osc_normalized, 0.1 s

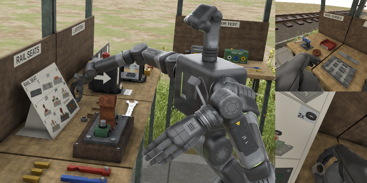R 342 -801 42, 0 0 -100, 48 -88 0, 27, tips 15 25 124, 24 67 126, 6 67 125, -10 40 59, -21 40 54. L 417 401 321, 32 -55 -77, -87 -50 0, 96, tips 15 12 123, 21 -106 124, 4 -106 125, -13 -107 122, -28 -104 102. Base. Camera 876 1247 794, -39 -87 -31, -92 39 6

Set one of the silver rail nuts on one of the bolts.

[0.004, 0.052, 0.095, 0.000, 0.000, 0.036, 0.75, 0.000, 0.000, 0.000, 0.000, 0.000, 0.000, 0.000, 0.000, 0.000, 0.000, 0.007, -0.008, 0.000, 0.000, 0.000, 0.000, 0.000, 0.000, 0.000, 0.000, 0.000, -1.00, 0.000, 0.000, 0.000, 0.000, 0.000, 0.000, 0.000, 0.000, 0.000, 0.000, 0.000, 0.000, 0.000, 0.000, 0.000, 0.000, 0.000, 0.000]
